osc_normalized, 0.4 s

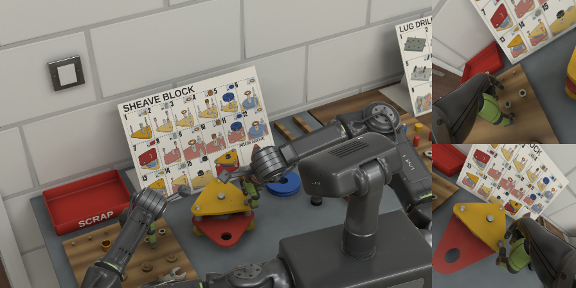R 396 105 95, -1 0 -100, 100 1 -1, 11, tips 17 29 106, 18 65 107, 6 43 75, -10 40 66, -21 39 59. L 427 378 25, 0 -2 -100, -95 -30 1, 40, tips 16 -11 124, 15 -89 124, 7 -44 74, -10 -40 66, -22 -39 60. Base. Camera -752 471 1178, 78 -19 -60, -28 -96 -5

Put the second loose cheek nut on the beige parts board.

[0.000, 0.006, -0.001, 0.000, 0.000, 0.000, 0.79, 0.000, 0.000, 0.000, 0.000, 0.000, 0.000, 0.000, 0.000, 0.000, 0.000, 0.000, 0.000, 0.000, 0.000, 0.000, 0.004, 0.002, 0.353, -0.143, 0.011, -0.163, -0.18, 0.008, -0.090, 0.015, 0.003, 0.006, 0.001, 0.000, 0.000, 0.000, 0.000, 0.000, 0.000, 0.000, 0.000, 0.000, -0.002, -0.001, 0.002]
